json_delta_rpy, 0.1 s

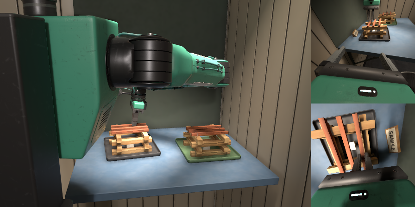R 614 -114 111, 6 17 -98, 94 32 11, 12. L 446 243 113, 57 -79 -24, -81 -49 -30, 110. Base. Camera -540 -314 510, 96 8 -25, 8 -100 0

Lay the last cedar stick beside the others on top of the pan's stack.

{"right": {"position": {"x": 0.1, "y": 0.0, "z": 0.9}, "rotation": {"roll": -0.2, "pitch": 0.0, "yaw": -0.1}, "grip": 0.24}}
